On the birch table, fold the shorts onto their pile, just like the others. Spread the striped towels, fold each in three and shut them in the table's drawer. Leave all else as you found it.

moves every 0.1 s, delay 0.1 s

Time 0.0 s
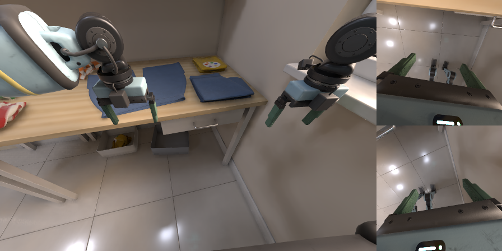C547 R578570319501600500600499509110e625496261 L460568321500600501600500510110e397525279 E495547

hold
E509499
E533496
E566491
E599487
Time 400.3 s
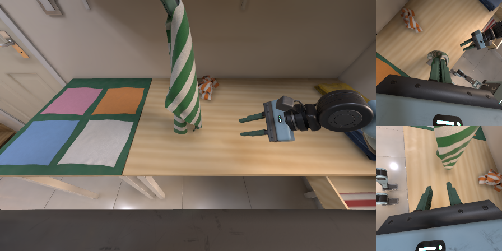C551 R547586317435569532499458591036e643540252 L493513340545586522550496413003e414505291 E500552

L501500500493487498500
L502500500493486498500
L502500501493486498500
L501500501493487498500
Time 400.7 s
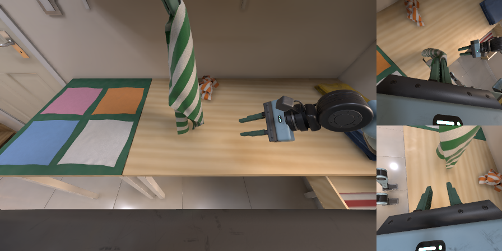C551 R547586317435569532499458591036e643540252 L494513341543587522567486427003e415504291 E500552

L501500501493487498500
L501499501494486498500e502494497
L501499500494486498500
L501500500494486498500
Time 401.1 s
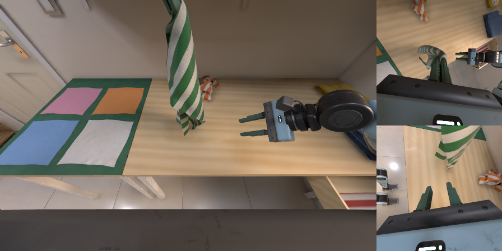C551 R547586317435569532499458591036e643540252 L494513341542588522579476444003e417502290 E500552

L501500501494486498500
L501500501494487498500
L502500501494487498500
L502500501493486498500
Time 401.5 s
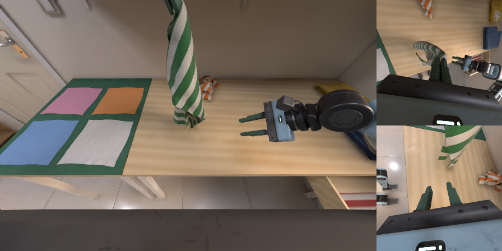C551 R547585317435569532499458591036e643540252 L495513341540589522588469464003e418501290 E500552

L501500501493486498500
L501500501494486498500
L501500500494487498500e502494497
L501500500494487499500
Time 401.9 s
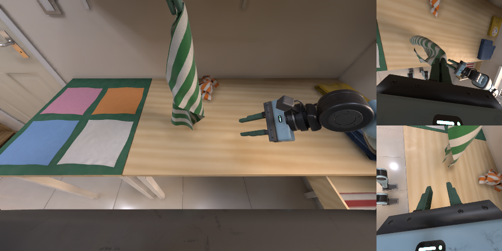C551 R547585317435569532499458591036e643540252 L495513342538590522592464487003e420500290 E500552

L501500501494486499500
L502500501494486498500
L501500501495486498500
L501500501495486498500
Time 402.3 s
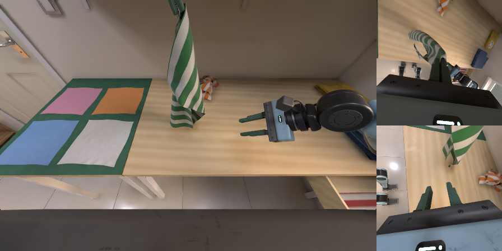C551 R547586317435569532499458591036e642540252 L496513342536591521592461510003e421498289 E500552

L501500500495486498500
L501500500495486498500
L502500501495486499500
L502500501494486499500
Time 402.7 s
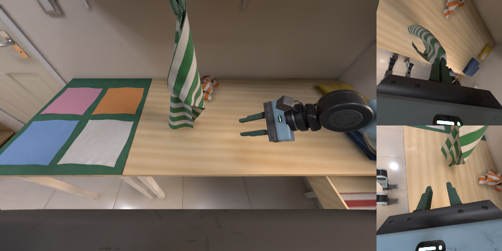C551 R547586317435569532499458591036e643540252 L496513342535591521586460532003e422497289 E500552

L502500501494486498500
L501500501495486498500e503495497
L500500501495486498500
L501499500495486498500
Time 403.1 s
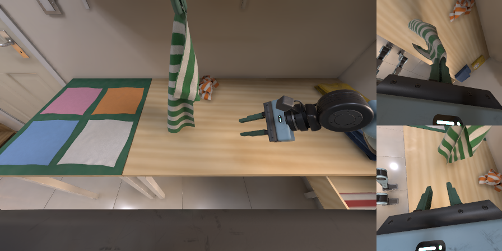C551 R547586317435569532499458591036e643540252 L497513343532592521575462553003e425495288 E500552

L502499501495486499500
L502500501496488499500
L501500500497492499500
L499500500498496499500
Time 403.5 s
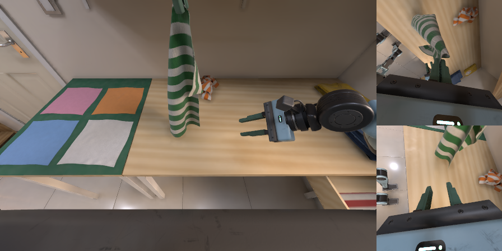C551 R547585317435569532499458591036e642540252 L498513343531593520563464569003e427494288 E500552

hold
L500500500
hold
hold
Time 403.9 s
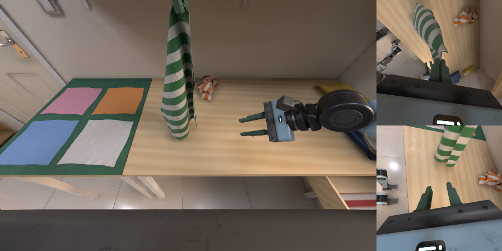C551 R547585317435569532499458591036e643540252 L498513343531593520561465571003e427494288 E500552

hold
hold
hold
hold
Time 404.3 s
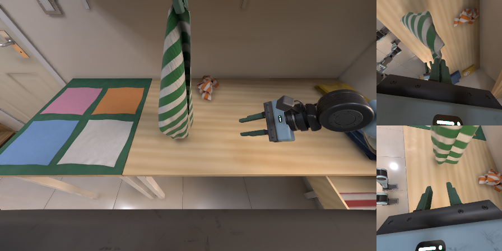C551 R547585317435569532499458591036e643540252 L498513343531593520561465571003e427494288 E500552

hold
hold
L500500500500499500500
hold
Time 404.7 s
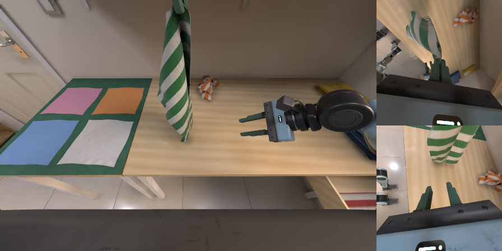C551 R547585317435569532499458591036e643540252 L498513343531593520561465571003e427494288 E500552

hold
hold
hold
hold
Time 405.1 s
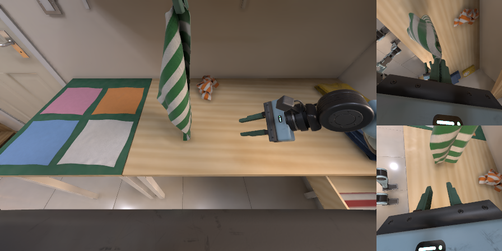C551 R547585317435569532499458591036e643540252 L498513343531593520561465571003e427494288 E500552

hold
hold
hold
hold
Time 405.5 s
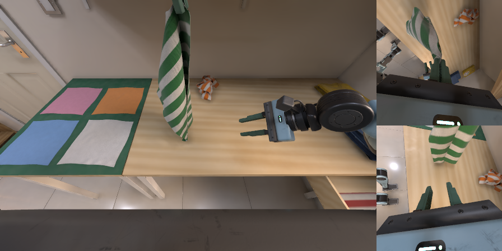C551 R547585317435569532499458591036e643540252 L498513343531593520561465571003e427494288 E500552

hold
hold
hold
hold
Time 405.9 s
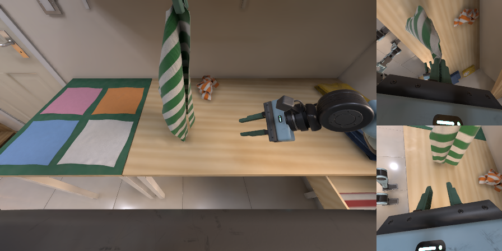C551 R547585317435569532499458591036e643540252 L498513343531593520561465571003e427494288 E500552

hold
hold
hold
hold
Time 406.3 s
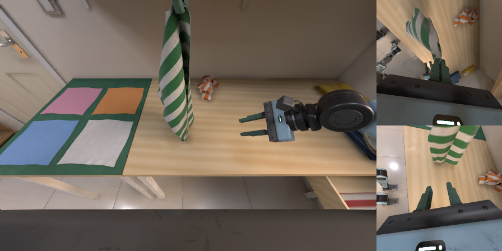C551 R547585317435569532499458591036e643540252 L498513343531593520561465571003e427494288 E500552

hold
hold
hold
hold
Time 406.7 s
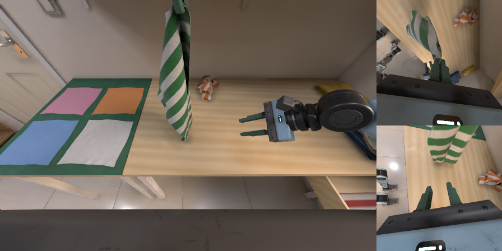C551 R547585317435569532499458591036e643540252 L498513343531593520561465571003e427494288 E500552

hold
hold
hold
hold
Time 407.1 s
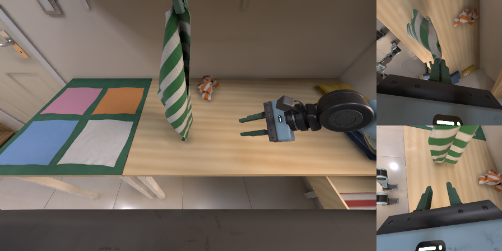C551 R547585317435569532499458591036e643540252 L498513343531593520561465571003e427494288 E500552

hold
hold
hold
hold
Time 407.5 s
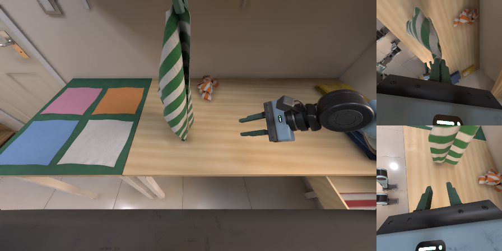C551 R547585317435569532499458591036e643540252 L498513343531593520561465571003e427494288 E500552

hold
hold
hold
hold
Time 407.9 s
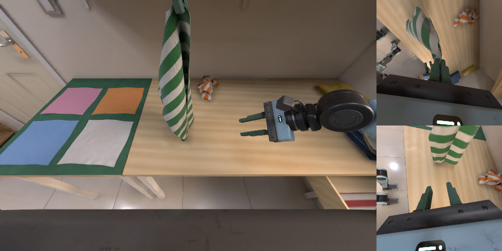C551 R547585317435569532499458591036e643540252 L498513343531593520561465571003e427494288 E500552

hold
hold
hold
hold
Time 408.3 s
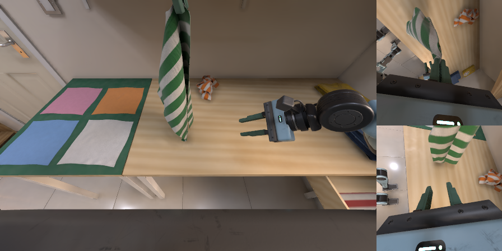C551 R547585317435569532499458591036e643540252 L498513343531593520561465571003e427494288 E500552

hold
hold
hold
hold
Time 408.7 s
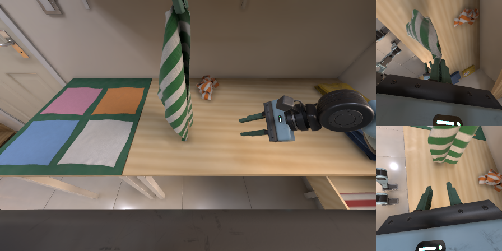C551 R547585317435569532499458591036e643540252 L498513343531593520561465571003e427494288 E500552

hold
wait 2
R499499504499500503500
R497498508498501507500
R496497512496502510500
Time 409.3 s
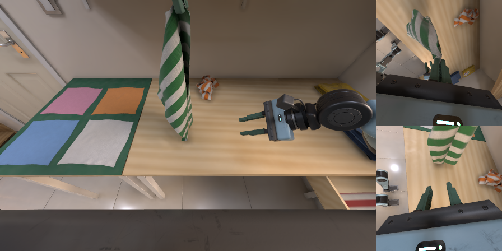C551 R547585319432567531502459591036e642541252 L498513343531593520561465571003e427494288 E500552

R495496515495502512500
R494496516495502512500
R494496516496502513500
R494495517496502513500
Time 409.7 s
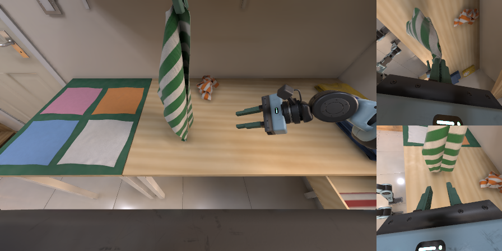C551 R544584325423557529510466594036e641543255 L498513343531593520561465571003e427494288 E500552

R494495517495502513500
R493496517495502513500
R493496517496502513500
R492495517496502513500
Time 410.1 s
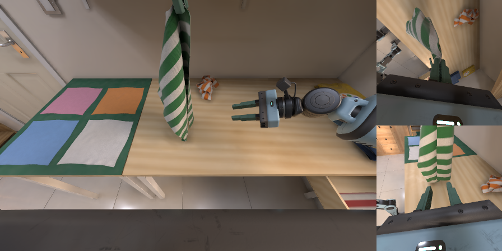C551 R541582333413541528520477595036e638549260 L498513343531593520561465571003e427494288 E500552

R492495518495503513500
R492495518495503513500
R492496518496502513500
R492496518496502513500e488525509
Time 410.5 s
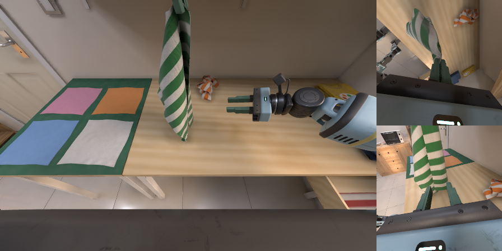C551 R538580340408527529526488596036e636555263 L498513343531593520561465571003e427494288 E500552

R492496518495502513500e487527508
R493496515496502511500e488523507
R495497511497502508500e490517505
R497498505499501504500
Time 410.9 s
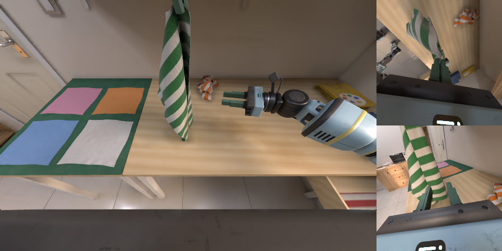C551 R535578348405512530531500595036e629567267 L498513343531593520561465571003e427494288 E500552

R499500501
hold
hold
hold
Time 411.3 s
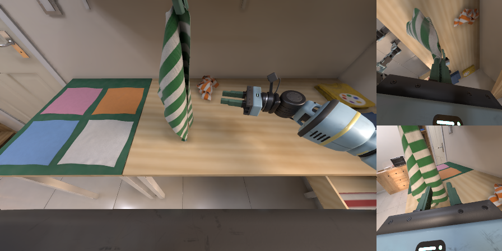C551 R534578348405511531531500595036e629568268 L498513343531593520561465571003e427494288 E500552

hold
hold
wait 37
L500500499500503500500
R500500499 L500500498500505500500
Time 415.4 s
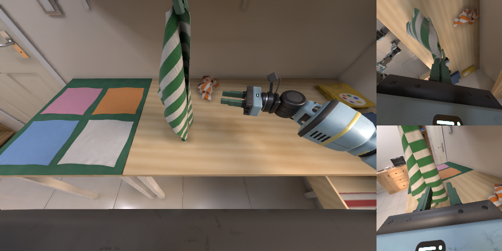C551 R534578348405511531531500595036e629568268 L498513343531593519562465570003e427495288 E500552

R500500497e500505498 L499500497500507500500
R501500497e500507497 L499500496500510500500
R501500497e500505497 L500500495500511500500
R501499497e500504497 L500499495500510500500
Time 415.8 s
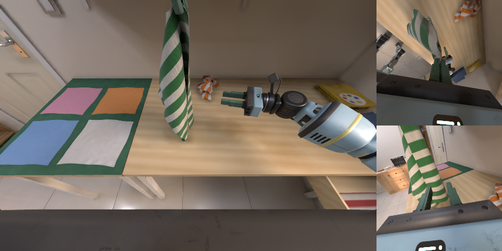C551 R534578347405511531531500595036e629569267 L498513341533593516570465562003e426495288 E500552

R501500497e500504497 L499500495499510500500
R500500497e500504497 L499501496499511500500
R500500497e500504497 L500500496500511500500
R501500497e500504497 L500500495500511500500
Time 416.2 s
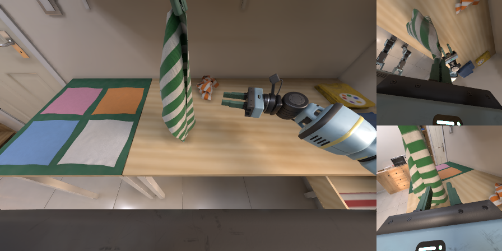C551 R535578346405511531531500595036e629571265 L497514339535593510579465550003e426497289 E500552

R501500497e500504497 L500500495500511500500
R501500497e500504498 L500500495500511500500
R500500497e500504498 L500500495500511500500
R501501497e500504497 L499500495500510500500
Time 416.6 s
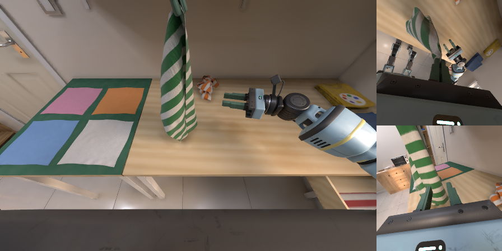C551 R535578344405511531531500595036e629573264 L497513337536593504586465536003e426498290 E500552

R501500497e500504497 L500499495500510500500
R500500497e499504498 L500500496500511500500
R500500497 L500500496500511500500
R501500498 L500500496500510500500
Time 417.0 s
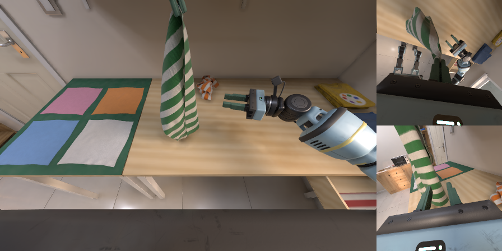C551 R535578343405511531531500595036e629575262 L497513335537593498591465522003e427499291 E500552

R501500498 L499500495500510500500
R501500497 L500500495500511500500
R501500497 L500500495500511500500
R500500497 L500500495500511500500
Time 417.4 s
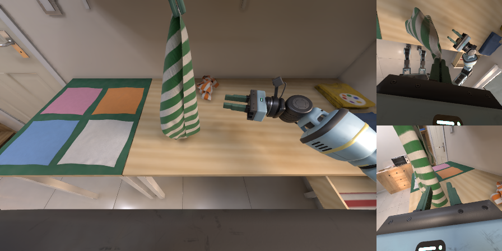C551 R536578342405511531531500595036e630575261 L497513333536593492593465507003e428500292 E500552

R500500497 L499500496500511500500
R501500497 L499500496500510500500
R501500497 L500500495499510500500e505499500
R500500497 L500500495500511500500e504498499
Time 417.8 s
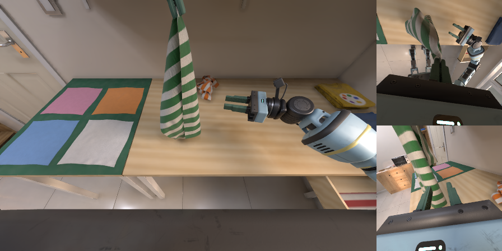C551 R536578341405511531531500595036e631574260 L497513331534593487593465492003e430501293 E500552

R500500497 L500499495500511500500
R501500497 L499499495500510500500
R501500497 L500500496500510500500
R501500497 L500500496500511500500
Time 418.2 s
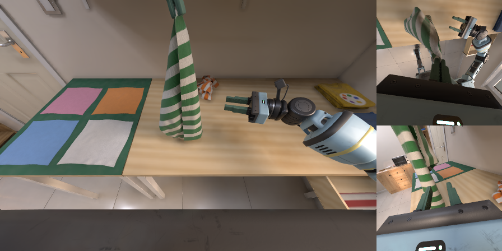C551 R536578339405511531531500595036e631574259 L497513329531593481591465477003e432501293 E500552

R501500497 L500500495500511500500
R501500497 L499500495500511500500
R500500497 L499500496500511500500
R500500497 L500500496500510500500
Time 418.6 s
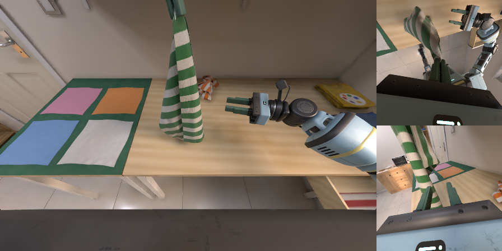C551 R537578338405511531531500595036e632574258 L497513327528593476585465462003e435501293 E500552

R500500498 L500500496500508500500
R501500498 L500500497500506500500e502497499
L500500499500504500500
R500500500
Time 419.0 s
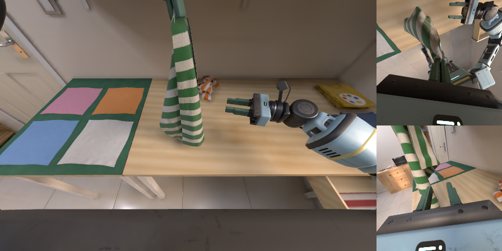C551 R537578337405511531531500595036e633574257 L497513326525593473580465452003e437501293 E500552

hold
hold
hold
hold
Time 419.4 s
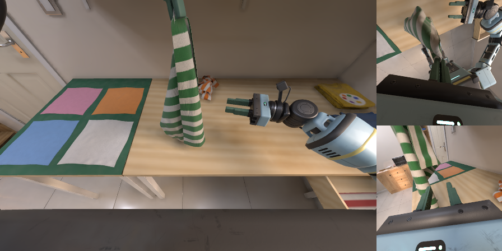C551 R537579337405511531531500595036e632574257 L497514326525593473580465452003e437501293 E500552

hold
hold
hold
hold
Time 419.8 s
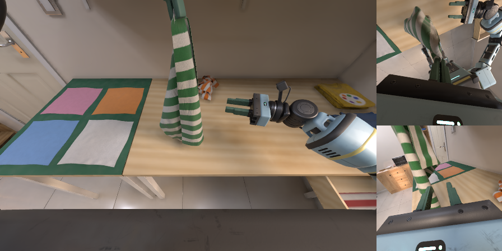C551 R537578337405511531531500595036e632574257 L497514326525593473580465452003e437501293 E500552

hold
hold
hold
hold
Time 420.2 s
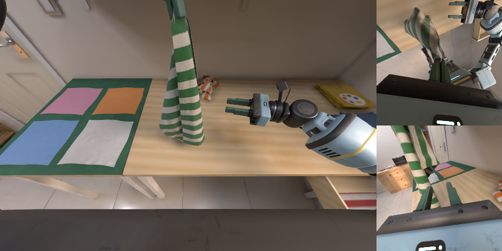C551 R537578337405511531531500595036e632574257 L497513326525593473580465452003e437501293 E500552

hold
hold
hold
hold
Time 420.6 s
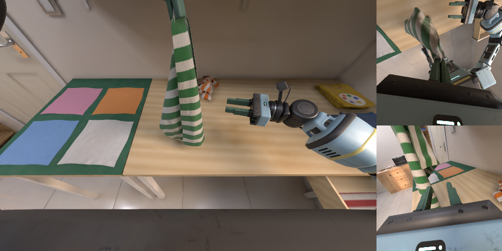C551 R537578337405511531531500595036e632574257 L497513326525593473580465452003e437501293 E500552

hold
hold
hold
hold
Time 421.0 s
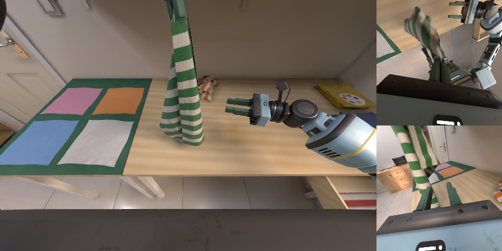C551 R537578337405511531531500595036e632574257 L497513326525593473580465452003e437501293 E500552

hold
hold
L500500500499498499500
L499500499499496498500
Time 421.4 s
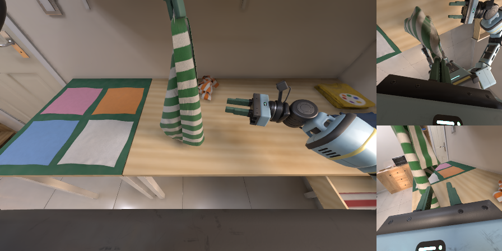C551 R537578337405511531531500595036e632574257 L497513326525593473580465452003e437501293 E500552

L499500500499494497500
L499500500499493497500
L500500500498492497500
L500499499498492497500
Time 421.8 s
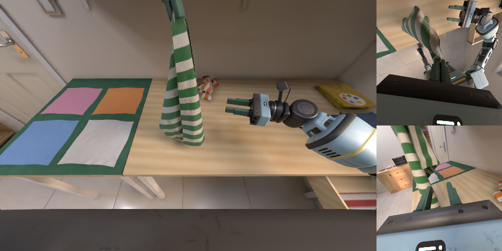C551 R537578337405511531531500595036e632574257 L496514326532591474584460463003e431503294 E500552

L500499500499492497500
L499500500499492497500
L499501500498492497500
L499500500497492497500
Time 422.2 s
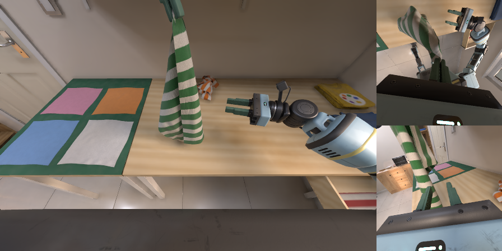C551 R537578337405511531531500595036e632574257 L496513326539589477585456473003e427504294 E500552

L500500500497492497500
L500500500498492497500e488500497
L499499500498491497500
L499499500498491497500
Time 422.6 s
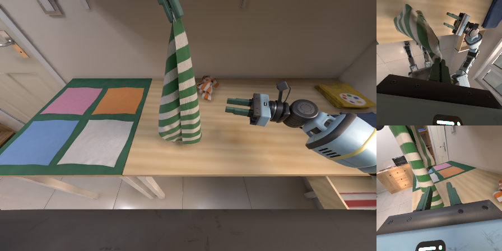C551 R537578337405511531531500595036e632574257 L496513325545587478586451485003e422504293 E500552

L500500500498492497500
R500500500 L500500500497492497500
L499500500497492497500
L499500500497492497500
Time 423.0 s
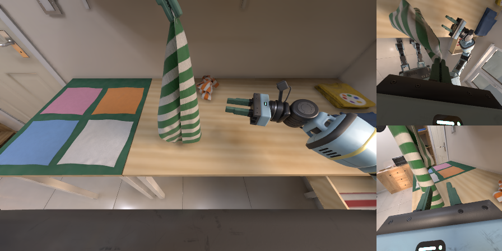C551 R537578337405511531531500595036e632574257 L496513325552584482585447498003e418505292 E500552

L499500500497492498500
L500499500497492498500
L500500500497492497500
L499500500497493497500
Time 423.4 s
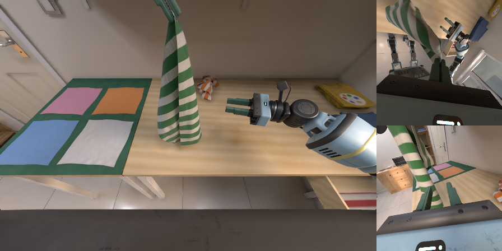C551 R537578337405511531531500595036e633574257 L496513325557581484582444511003e414507292 E500552

L499500501497494498500
L500500500498495499500
L500500500499497499500
hold
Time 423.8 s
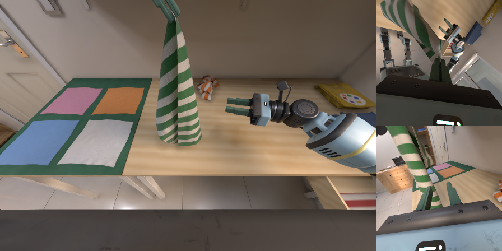C551 R537578337405511531531500595036e633574257 L495513325560579487579442520003e410508291 E500552

L500500500
hold
hold
hold
